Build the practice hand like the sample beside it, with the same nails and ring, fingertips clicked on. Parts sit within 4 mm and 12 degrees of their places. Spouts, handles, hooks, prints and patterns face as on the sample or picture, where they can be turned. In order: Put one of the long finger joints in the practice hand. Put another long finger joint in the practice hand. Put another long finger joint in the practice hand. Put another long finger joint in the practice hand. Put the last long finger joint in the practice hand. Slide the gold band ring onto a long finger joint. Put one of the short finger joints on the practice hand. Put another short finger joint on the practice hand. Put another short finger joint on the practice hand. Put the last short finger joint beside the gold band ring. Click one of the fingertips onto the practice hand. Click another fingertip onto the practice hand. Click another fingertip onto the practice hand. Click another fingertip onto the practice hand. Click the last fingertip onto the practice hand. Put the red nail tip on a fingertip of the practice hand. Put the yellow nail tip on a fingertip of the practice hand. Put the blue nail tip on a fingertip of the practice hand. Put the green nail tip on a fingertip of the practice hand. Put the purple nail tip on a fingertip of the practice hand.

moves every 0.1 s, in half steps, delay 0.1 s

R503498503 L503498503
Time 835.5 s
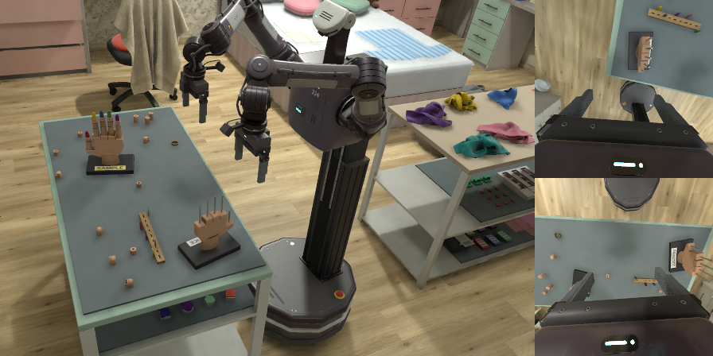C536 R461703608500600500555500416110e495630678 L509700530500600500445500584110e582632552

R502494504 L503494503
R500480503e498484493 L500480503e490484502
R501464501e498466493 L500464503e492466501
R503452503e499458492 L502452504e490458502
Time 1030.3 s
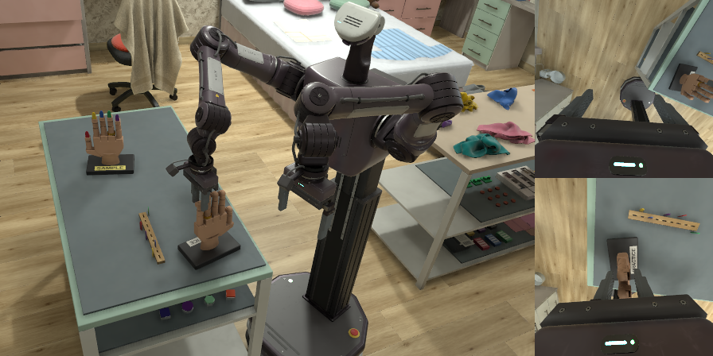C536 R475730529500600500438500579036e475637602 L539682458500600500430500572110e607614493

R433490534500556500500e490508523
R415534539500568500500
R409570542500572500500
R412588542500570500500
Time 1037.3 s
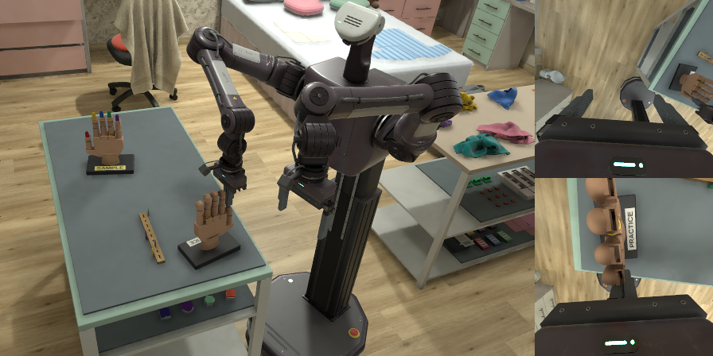C536 R495746548500600499438500579001e470644610 L539682459500600500430500572110e606614493

hold
hold
R500510503
R500502503501500499513
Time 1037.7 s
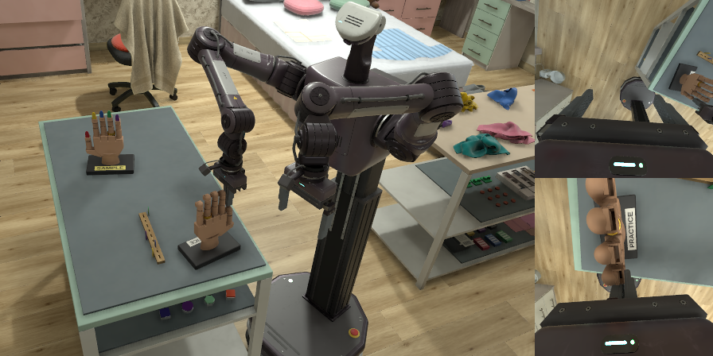C536 R495746548500600499438500579001e470644610 L539682459500600500430500572110e606614493

hold
hold
R503500503499500501500
hold
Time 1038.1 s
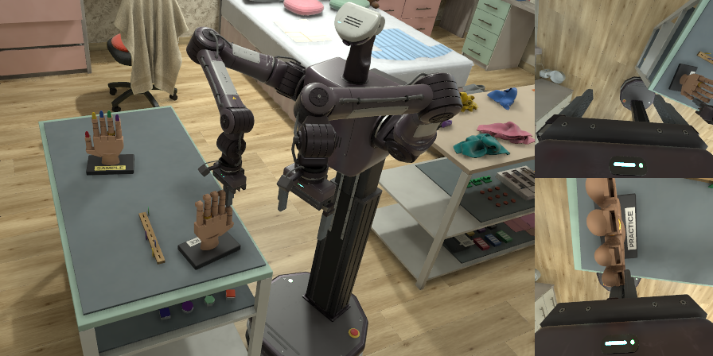C536 R495746548501600500438500579007e470644610 L539682458500600500430500572110e606614493

R501500501
R501492501
R501456501
R500420500
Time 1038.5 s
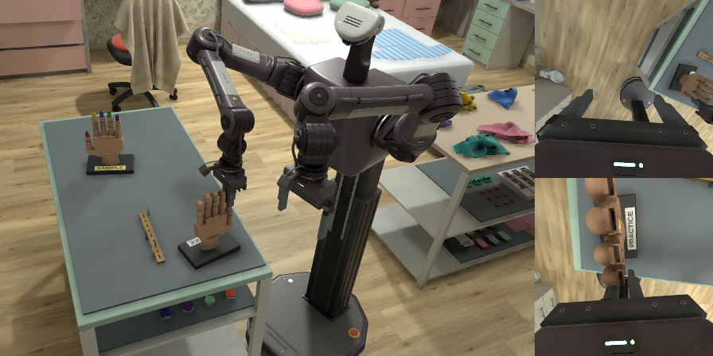C536 R495744548500600500438500579014e470642611 L539682458500600500430500572110e607614493

R497408500500504500500
R489416498501512501500
R459440483500540500500e518464500
R429466466500570500500e516472488
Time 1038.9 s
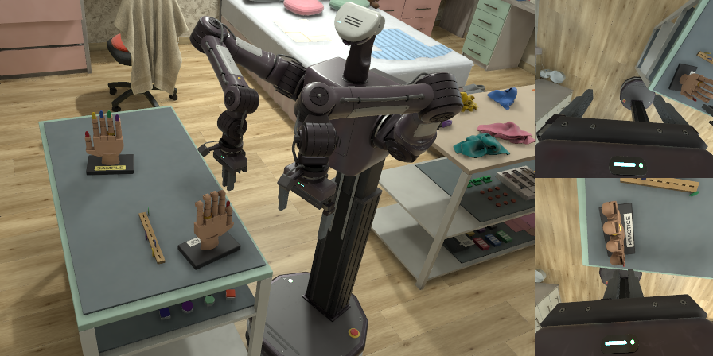C536 R493726547500600500445500583014e473634615 L539682459500600500430500572110e607614493

R408486459500586500500e505498473
R404504458500590500500e496520462
R407534460500588500500e490536454
R413564463500584500500e487550446
